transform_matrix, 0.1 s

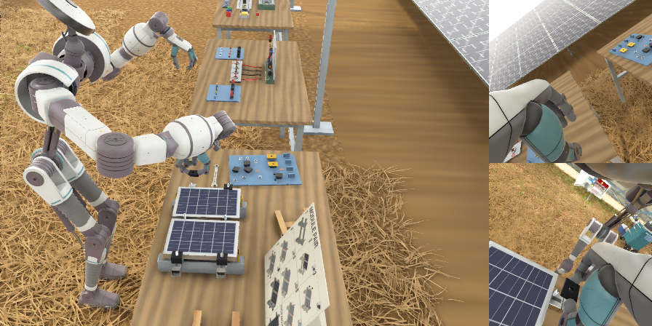R 585 -250 156, 2 1 -100, -99 10 -2, 17, tips 24 32 133, 26 83 136, 9 56 79. L 444 524 291, 1 1 -100, -100 0 -1, 40, tips 21 -28 153, 33 -89 155, 9 -88 155. Base. Camera 808 -1739 1232, -1 83 -56, 100 3 2
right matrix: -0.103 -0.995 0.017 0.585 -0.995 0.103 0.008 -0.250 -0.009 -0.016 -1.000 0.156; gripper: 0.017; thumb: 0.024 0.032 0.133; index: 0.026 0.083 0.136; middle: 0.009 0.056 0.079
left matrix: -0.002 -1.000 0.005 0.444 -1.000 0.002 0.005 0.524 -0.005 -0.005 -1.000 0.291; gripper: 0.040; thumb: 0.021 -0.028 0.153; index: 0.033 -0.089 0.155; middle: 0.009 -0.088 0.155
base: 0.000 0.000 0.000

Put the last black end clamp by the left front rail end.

right matrix: -0.023 -1.000 0.005 0.575 -1.000 0.023 -0.001 -0.258 0.001 -0.005 -1.000 0.137; gripper: 0.002; thumb: 0.025 0.038 0.131; index: 0.027 0.074 0.133
left matrix: -0.002 -1.000 0.004 0.445 -1.000 0.002 0.006 0.524 -0.006 -0.004 -1.000 0.290
